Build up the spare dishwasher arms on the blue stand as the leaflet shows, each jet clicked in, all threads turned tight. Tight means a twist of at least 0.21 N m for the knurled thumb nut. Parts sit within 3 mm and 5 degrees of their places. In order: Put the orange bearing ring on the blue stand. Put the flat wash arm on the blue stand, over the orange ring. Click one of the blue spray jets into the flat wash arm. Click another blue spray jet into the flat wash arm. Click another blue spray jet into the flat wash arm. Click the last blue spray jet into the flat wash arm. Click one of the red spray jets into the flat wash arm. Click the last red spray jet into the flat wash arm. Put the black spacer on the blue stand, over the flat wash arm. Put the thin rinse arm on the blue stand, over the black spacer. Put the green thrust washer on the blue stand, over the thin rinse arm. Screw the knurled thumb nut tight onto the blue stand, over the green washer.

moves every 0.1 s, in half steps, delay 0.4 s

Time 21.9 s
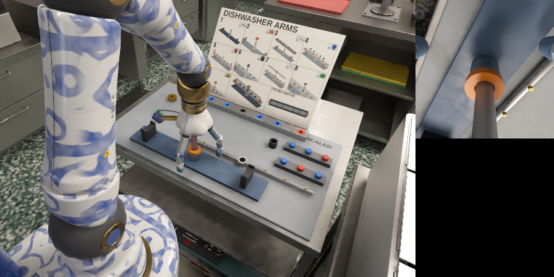C543 R496640385500600500549500587126t500428648i561535649m439535649e471521330

R500498500t500504500i498499500m502499500
R500474500t500511500i493496500m507496500
R500444500t500512500i490494500m510494500
R502424504t500510500i490495500m510495500
R505418508t500507500i490495500m510495500
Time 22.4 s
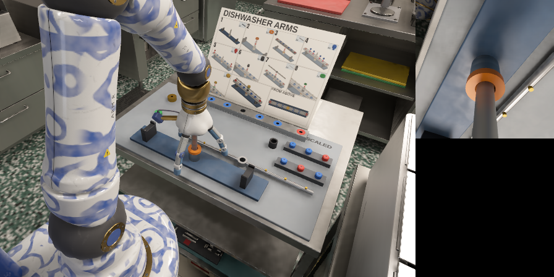C543 R496640385500600500549500587142t500418646i571541647m429541647e471521330

R514418519t500506500i490495500m510495500
R523424530498500500500t500505500i491494500m510494500
R534440547t500505500i491494500m509494500
R543458560496502502500t500506500i490494500m510494500
R548480568t500507500i490495500m510494500
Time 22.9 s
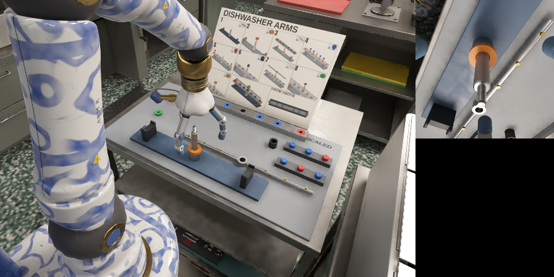C543 R497623386500600500549500587116t500434647i557533647m443533647e467519322

R550500572498500500500t500508500i490495500m510494500
R550514570498500500500t500509500i491495500m505497500
R550524570498500500500t500509500i496497500m504498500
R550532568t500508500i497498500m504498500
R548536566500500500500t500502500m501499500
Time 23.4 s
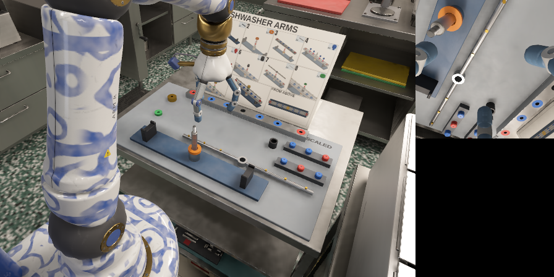C543 R507611400498600498550503587087t500443647i543525647m458524647e472521330

R546540564t500503500i493496499m507496499
R546544562500500500500i499499500m501499500
R545548560t500505500
R543550560500500500500t500503499i499500499m502499499
R541554559t500503500i501501500m499501500
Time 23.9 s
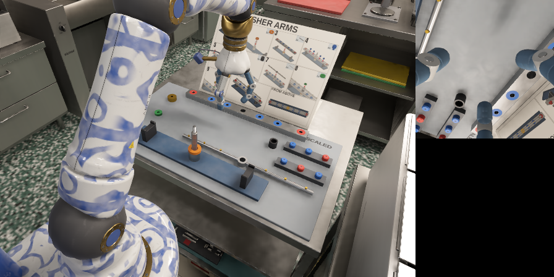C543 R520618419497600496550505587071t500453647i536521647m463521647e484533350

R539558553498500500500
R527552538
R516542523
R507524509
R502512504
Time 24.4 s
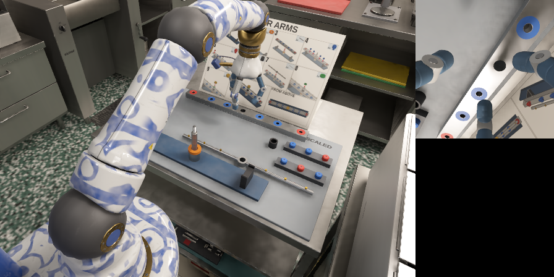C543 R532632434496600494550507586064t500458646i534520646m466520646e494552366

R502504502
hold
R500500500
hold
hold
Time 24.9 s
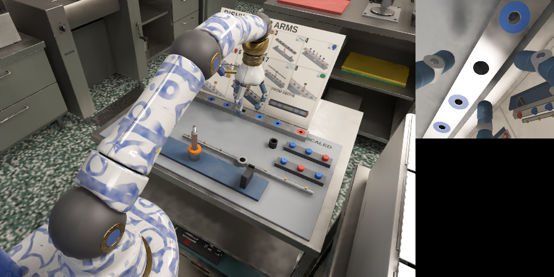C543 R535640439496600493550508586065t500459647i535520647m465520647e498564372

hold
R500510500
R500522502
R500526502
R500522500502502500500
R500512498
R500504500
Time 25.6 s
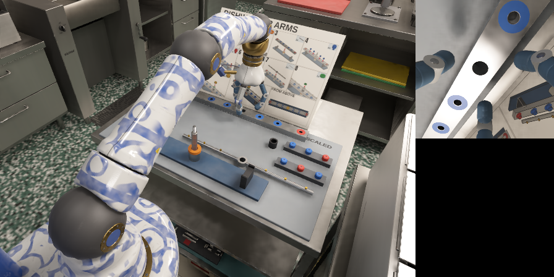C543 R535641439496600494550507586065t500459647i535520647m465520647e498564373

hold
hold
Rt500507500i495497500m505497500
Rt500504502m504497500
Rt500504502m504497500
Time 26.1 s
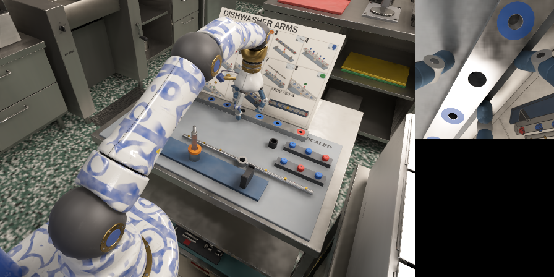C543 R535645439496600494551507586065t500459647i535520647m465520647e498565373

Rt500504502i496497500m504498500
Rt500506501i496497500m505498500
Rt500507500i495497500m505498500
Rt500508499i495498500m504497500
Rt500509499i495497500m504497500
Ri495496499m504496500
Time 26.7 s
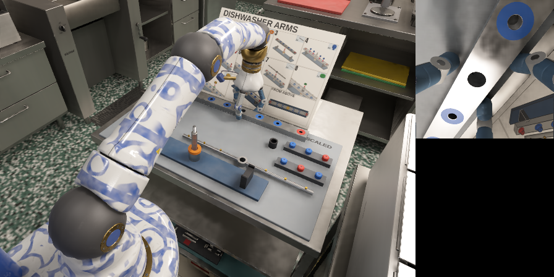C543 R535645439496600494551507586054t500464649i530517647m469517647e498565373

Ri495495498m504495499
Ri495493498m505493498
Ri496492498m505492498
R500498500i496491498m504491498
R500486498
R498472496
R491456485
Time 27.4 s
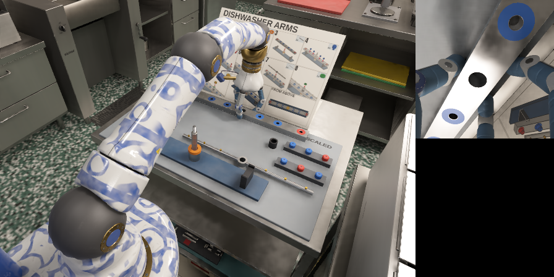C543 R535645439496600494551507586044t500470650i525516647m474517647e498565373

R479442472
R464434451
R452432434
R447434426
R445438425
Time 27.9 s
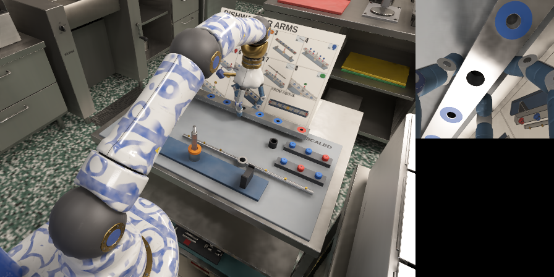C543 R534640438496600494551507586044t500468650i525514647m474514647e497561371

R443442423
R443442423
R443444421
R443448421
R441452421
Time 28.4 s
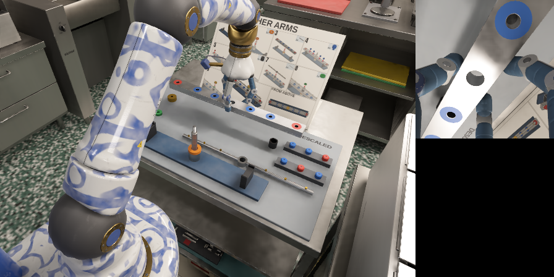C543 R522624421497600495551506586044t500468651i524514647m474514647e487537355

R445460425
R461480445
R477498468
R489504487
R495502494
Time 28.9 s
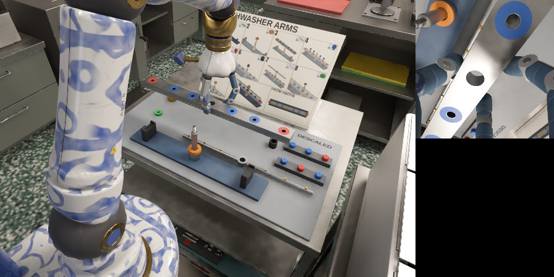C543 R506610400497600495551506586044t500468651i524514647m474514647e473522333

R498498498
R500498498
hold
hold
hold
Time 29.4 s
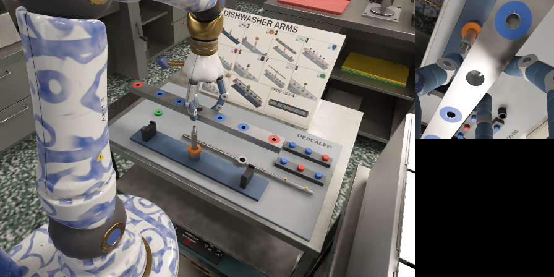C543 R500608392497600495550506586044t500467651i524514647m474514647e468520325

R495504492498498500500
R488510483496498500500
R486514479
R488516481496500502500
R493528489
R498538496
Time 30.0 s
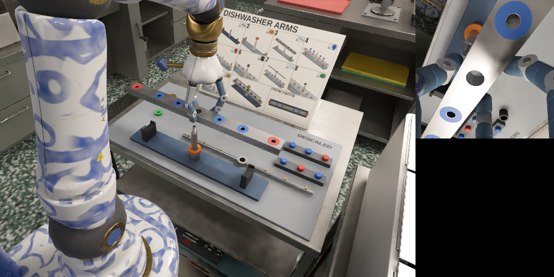C543 R499609390497600493550507586044t500467651i524514647m474514647e468519325

R500536498500500500500
R500530498
R500538500
R500550502
R500548500
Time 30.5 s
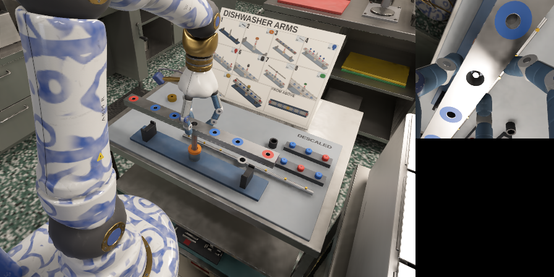C543 R497617387496600491550510586044t500467651i524514647m474514647e468519325

R500538498
R500526500
R500520500
R500510500
hold
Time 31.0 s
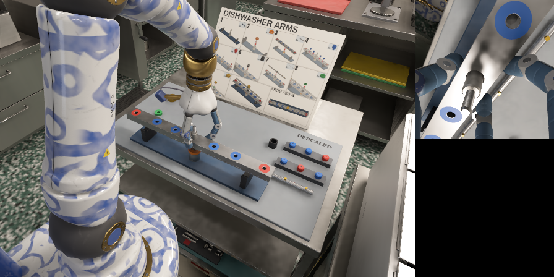C543 R497629387496600491550510586044t500467651i524514647m474514647e471521330

hold
R500500500t500507499i500501500m501500500
Rt500502500i500501500
Rt500499500m499500500
Rt500498500i501499500
Rt500498500i502500500m498500500
Rt500498499i503500500m497501500
Rt500495499i506502500m494503500
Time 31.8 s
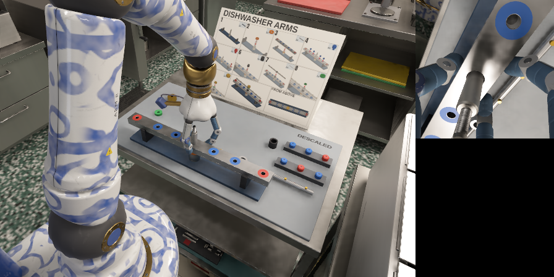C543 R497633387496600491550509586045t500467651i525515647m474515647e472522332

Rt500493497i509505499m491505499
Ri509505499m492505499
Rt500498497i505503499m496503499
Rt500501499i501501500m500501500
Rt500502499m501499500
R500496500502500498500m501499500
R500480498510500495500
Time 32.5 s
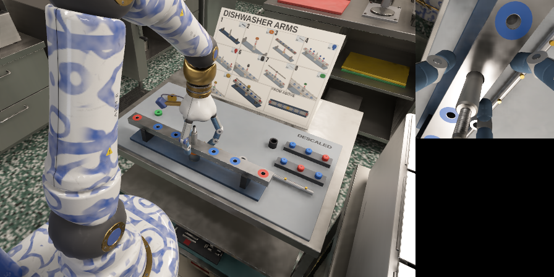C543 R497633387496600492550509586063t500459648i533519647m466519647e472522332

R498464498515500493500t500501500
R498470496512500495500
hold
hold
R502500500500500500500
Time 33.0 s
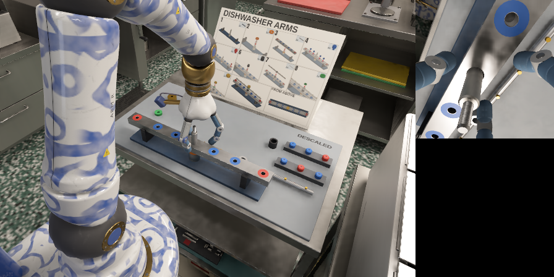C543 R497630387498600496550504586063t500460647i534520646m466520647e470521330

R502494500t500503500i498499500m502499500
R504470500t500509500i493496500m507496500
R512450499t500512500i490494500m510494500
R544456496t500512500i490494500m510494500
R578476493t500505500i491495500m509495500
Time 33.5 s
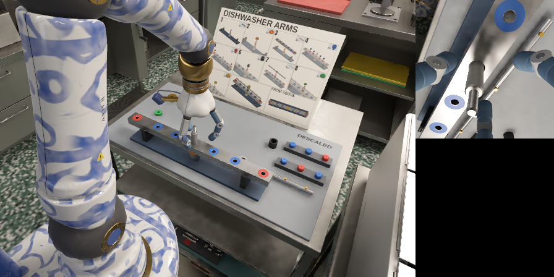C543 R497627387500600500550500587062t500461647i534520646m466520647e468520325

R596498494t500504500i496498500m505498500
R602514491m501500500
R602524491t500506498i495497498m505497498
R602528491t500501500i498499500m502499500
R600532491t500502499i497498499m504498499
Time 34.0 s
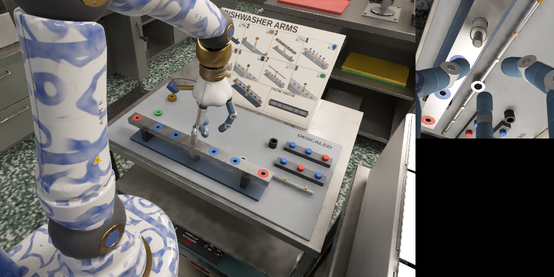C543 R509619386500600500550500587035t500475647i522513647m478513647e469519323

R600536493t500498501i501500501m499500501
R598540493
R594544494
R580546493
R562548497
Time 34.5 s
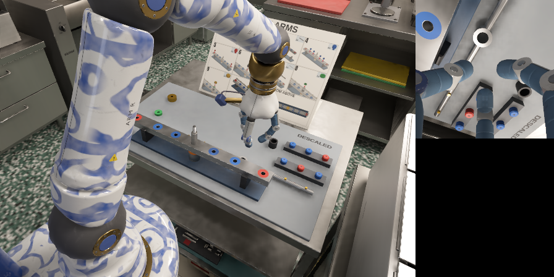C543 R536626383499600500550501587027t500478646i519511646m481511646e482525333

R534544499
R510536499
R500520500
hold
hold
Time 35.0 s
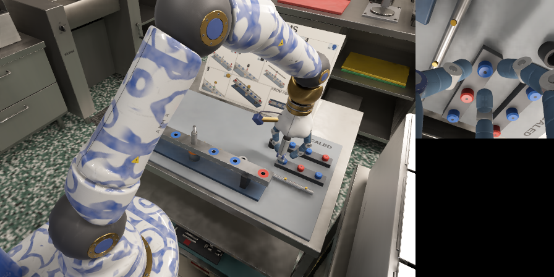C543 R558638382499600500550501587030t500477647i520511647m480511647e498535340

hold
Rt500505500i496498500m505498500
hold
R500500500t500505500i495498500m505497500
Rt500505500i495498500m505497500
Rt500505500i496497500m505497500
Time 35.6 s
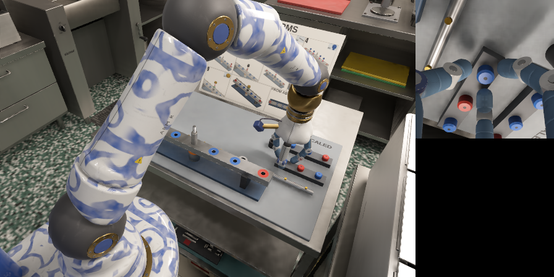C543 R558642382500600500550500587029t500477647i520511647m480511647e501537342

Rt500505500i496497500m505497500
Rt500501499i499499499m501499499
Rt500504498i494497497m505497497
Rt500507496i490494494m509495494
Rt500510495i488493493m512493493
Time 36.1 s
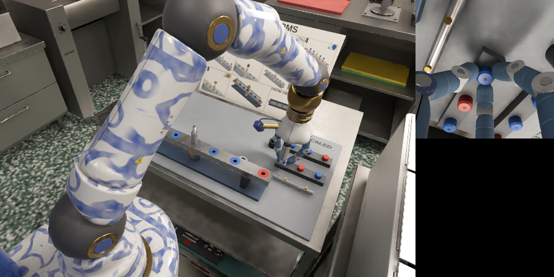C543 R558642382500600500550500587015t500485647i514509647m487508647e501537342

R500492500i489493494m511494494
R500480500t500509496
R490464497
R471450489
R446442481
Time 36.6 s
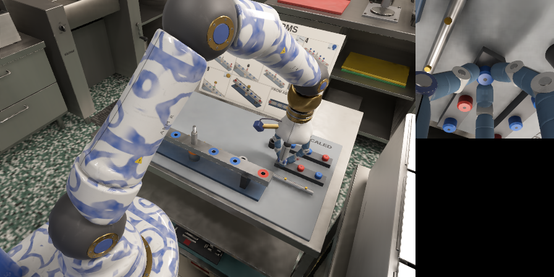C543 R558642382500600500550500587013t500486646i513508646m488507646e501537342

R427440474
R415444471
R409450470
R409458468
R409468468
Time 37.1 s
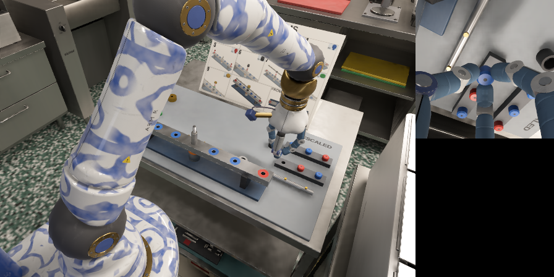C543 R550630379500600500550499587013t500486646i513508646m488507646e493530337

R427486474
R459506486
R484516495
R494512499
hold
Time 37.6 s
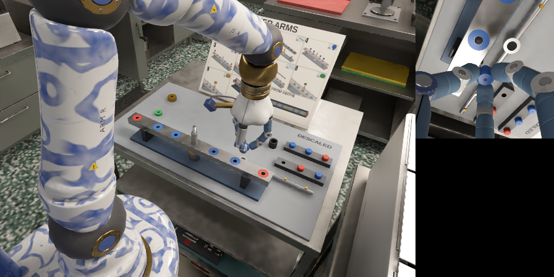C543 R526619371501600501550499587013t500486646i513508646m488507646e473520322

R500502500
hold
hold
hold
R500516500
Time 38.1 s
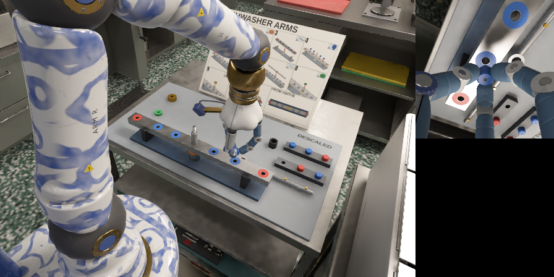C543 R522621369500600500550500587013t500486646i513508646m488507646e470519319

R502530502
R502532500
R500526500
hold
R500504500
hold
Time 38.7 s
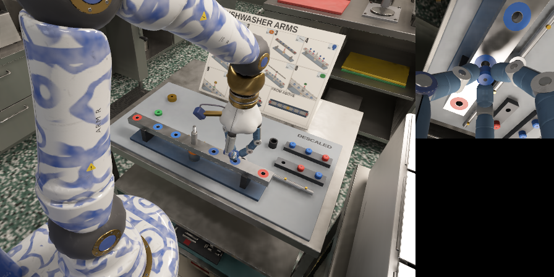C543 R522624370500600500550500587013t500486646i513508646m488507646e472519321

hold
Rt500512494i484491491m514491491
Rt500524486i471483478m528483479
R500506500t500534474i460477460m539477460
R500512500t500536472i459476456m540477457
R500520500
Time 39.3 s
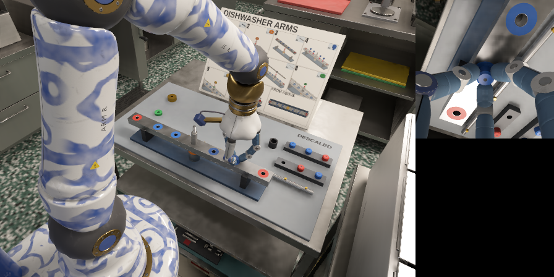C543 R522628370500600500550500587013t500486646i513508646m488507646e473520322

R500526500i460475457m540477458
R500526500i460475458m540477458
Rt500534474
R500516502
R500504502
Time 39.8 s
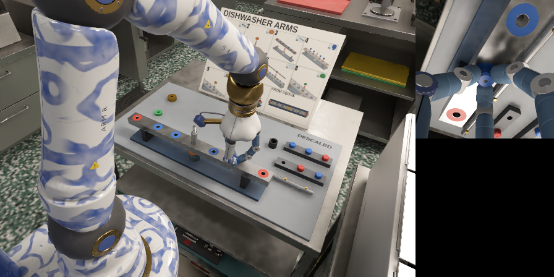C543 R522629369500600500550500587010t500488645i511509645m489506645e474520323

R500498500
R500494500
R500492500t500532476i462476461m538477461
Rt500528481i466478469m534480469
Rt500525484i469480474m531482474
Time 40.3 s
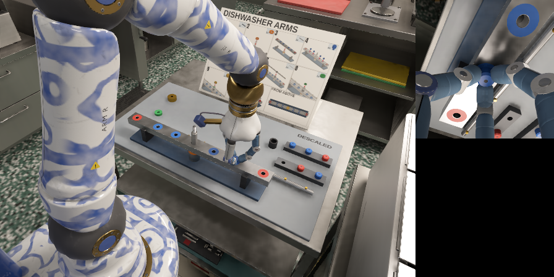C543 R522629369500600500550500587010t500488645i511509645m489506645e474520323

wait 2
R500504500t500514493i482489489m518490489
R500508500t500501500i499500500m501500500
Rt500499500i501500500m499500500
R500500500t500499500i501501500m499501500
R504482504t500498499i501501499m499501499
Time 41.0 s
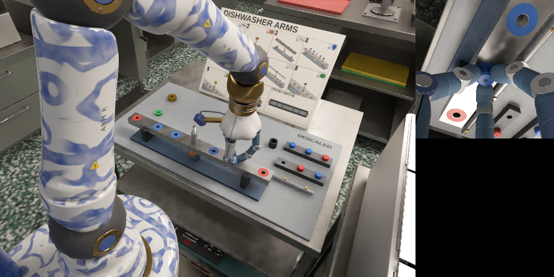C543 R522628370500600500550500587011t500487645i512508646m489506645e473520322

R513464509t500498499i502501499m499501499
R540472525t500494500i505502500m494503500
R568490542m494503501
R585508555i504501501m495503501
R589516556
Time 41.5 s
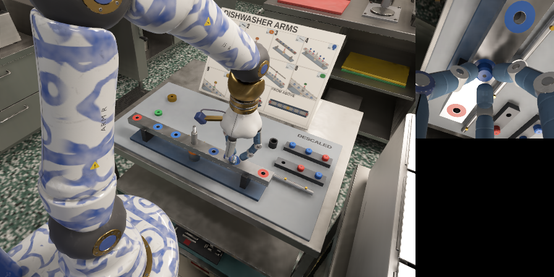C543 R523626370500600500550500587016t500484646i514510646m487508646e473520322

R589524556t500499500
R589528556
R589532556m499500500
R585536553
R574542546
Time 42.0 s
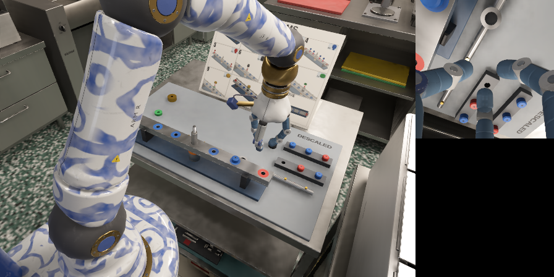C543 R543626382499600500550501587028t500478646i519511646m481511646e485526333

R559544537
R534542523
R511538509
R500522500
R500506498500500498500
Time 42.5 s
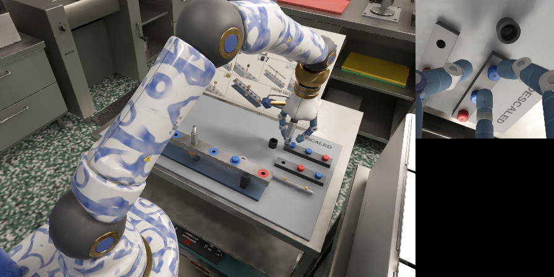C543 R565636396499600500550501587029t500477646i519511646m480511646e504542348

hold
hold
R500500500t500502500i498499500m502499500
Rt500504500i496498500m504498500
hold
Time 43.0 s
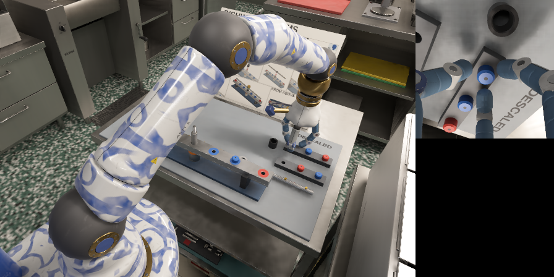C543 R567642398500600500550500587029t500477646i519511646m480511646e508548351

Rt500504500i496498500m504498500
Rt500504500i496498500m504498500
Rt500504500i496497500m504498500
Rt500504500i496497500m504498500
Rt500499500i501500500m504498500
Rm502499500
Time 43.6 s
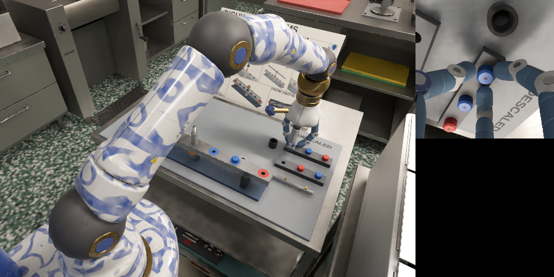C543 R568642398500600500550500587021t500482646i516509646m484509646e508548351

Rt500504498i494496497m504498498
Rt500508497i489494495m508496495
Rt500507498i491495496m506496496
R500498500i491495496m507496496
R500486500
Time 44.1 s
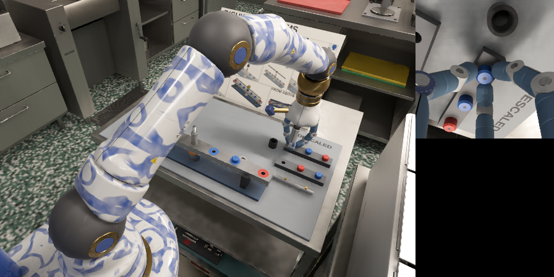C543 R568642398500600500550500587016t500483647i515508647m488507647e508548351

R496472498t500506497
R477462492
R454456484
R431452474
R415456469t500507497
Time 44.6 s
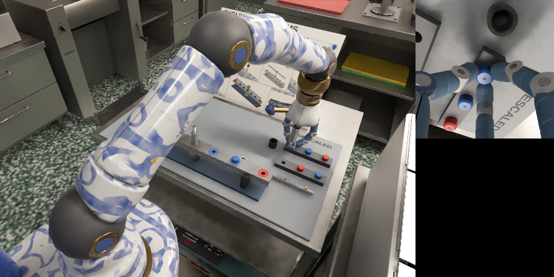C543 R568641398500600500550500587013t500484647i513508647m489507646e508548351

R407460468i490494495m508495496
R405464466t500508496i489493494m509494495
R403466466t500509496i488493493m510494494
R403470466500500502500
R403474464i488493494
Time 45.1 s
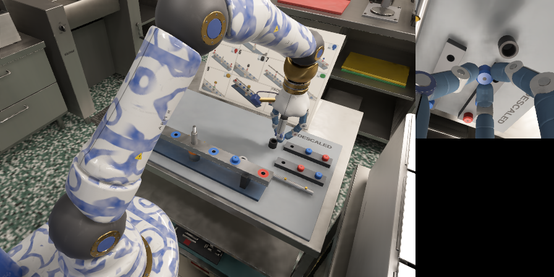C543 R554630393501600500550499587013t500485646i513508647m489507646e496535344

R403476464
R405482468
R413490471
R442504479
R473516490
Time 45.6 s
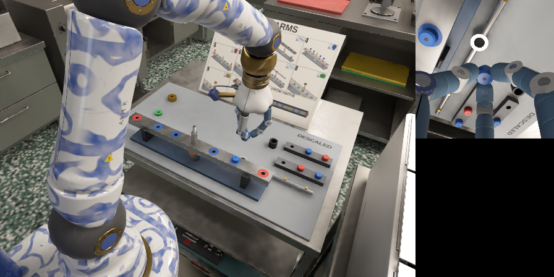C543 R528621384501600501550499587012t500485646i513508647m489507646e477522329

R492516499t500508496i490494494m508496496
R496508500t500506497i492495495m506497497
R498502498
R500502500
Ri491495496
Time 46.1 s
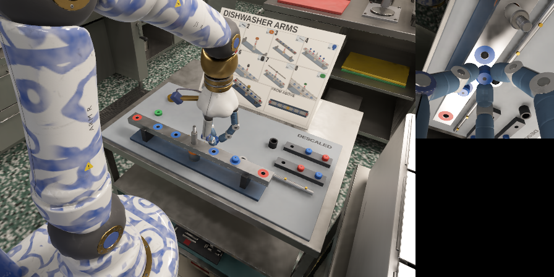C543 R509620377501600500550499587012t500485646i513508647m489507646e467518319

hold
hold
R500514498
R500528498
R500530500
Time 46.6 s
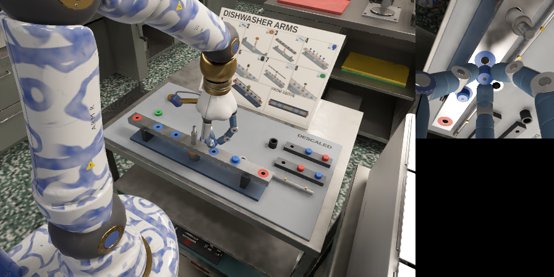C543 R509621377500600500550500587013t500485646i513508646m489507646e467518319

R500524500
R500514500
hold
hold
hold
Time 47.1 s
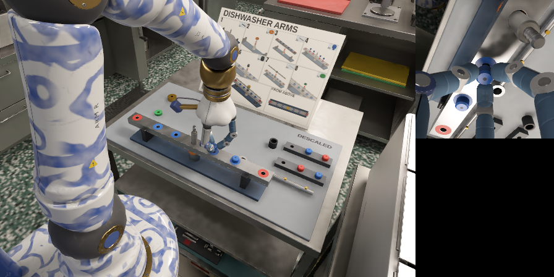C543 R509626377500600500550500587013t500485646i513508647m488507646e469519321

R500506500t499513494i483489490m514492492
R500514500t499522487i472483479m525485482
R500520500t499529481i465479469m533481472
R500526500t499531478i462477464m536479467
R500526500t500534475i460476459m539477460
Rt500534474i459475457m540477457
